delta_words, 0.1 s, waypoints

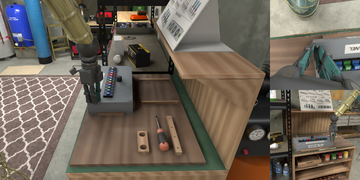R -177 461 718, -1 100 -1, 36 1 93, 16. Camera 558, 0 50 86, 100 -1 0

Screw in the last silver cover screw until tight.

R left 1 down 1 away 14 ccw 42
